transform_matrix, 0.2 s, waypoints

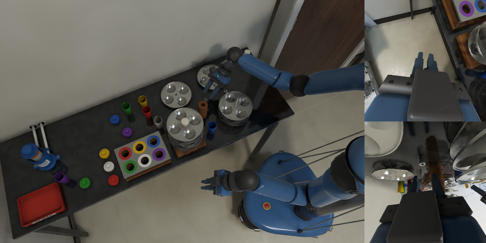R 665 17 80, 14 66 -74, -98 19 -2, 33. L 425 405 99, 57 31 -76, 51 -86 4, 14. Base. Camera 333 639 1234, 27 -33 -90, -81 -59 -3
right matrix: -0.128 -0.982 0.138 0.665 -0.727 0.188 0.660 0.017 -0.674 -0.016 -0.738 0.080; gripper: 0.033
left matrix: 0.643 0.514 0.568 0.425 0.414 -0.857 0.307 0.405 0.644 0.037 -0.764 0.099; gripper: 0.014
base: 0.000 0.000 0.000

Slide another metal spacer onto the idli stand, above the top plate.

right matrix: -0.138 -0.983 0.125 0.671 -0.725 0.186 0.663 0.029 -0.675 0.001 -0.738 0.063
left matrix: 0.644 0.510 0.571 0.425 0.413 -0.859 0.302 0.404 0.644 0.041 -0.764 0.099
